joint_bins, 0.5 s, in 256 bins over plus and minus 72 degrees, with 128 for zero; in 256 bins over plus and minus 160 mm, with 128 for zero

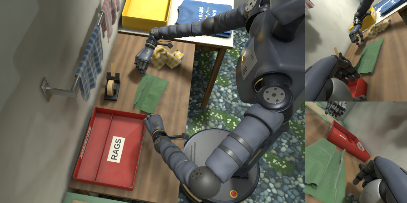R joints 27 30 -24 45 110 -69 -106, 544 -251 819, 16 44 -88, 30 83 47, 11, tips 15 28 124, 15 64 125, 6 44 74, -10 40 66, -22 39 60. L joints 68 51 -117 100 9 10 50, 440 111 886, 11 -33 -94, -31 89 -34, 36, tips 15 -21 125, 21 -72 125, 4 -73 125, -13 -73 122, -27 -75 109. Torso joints 825. Base. Camera 427 765 2099, 3 -54 -84, -99 -10 3

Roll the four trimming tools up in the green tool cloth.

123 124 126 144 123 139 139 27 128 128 128 128 128 128 128 128 128 128 128 128 128 128 128 111 121 150 145 132 76 136 153 128 135 128 128 122 128 128 122 128 128 122 128 128 122 128 128 128 128 128
